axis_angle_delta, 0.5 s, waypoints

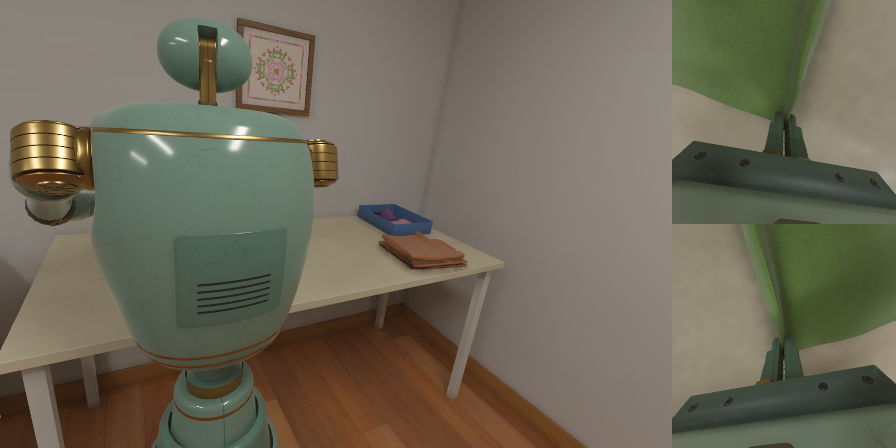R 605 -119 25, 25 0 -97, 97 0 25, 4. L 610 133 28, 26 0 -97, -97 1 -26, 5. Base. Camera -659 135 564, 80 -51 -31, -50 -86 11

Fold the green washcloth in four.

right position: -2.3 -1.4 4.8; rotation: -0.09 -1.00 0.03 1.6; gripper: 0.0
left position: -2.3 -1.4 4.8; rotation: 0.00 -1.00 0.07 2.3; gripper: 0.0
base: 0.0 0.0 0.0
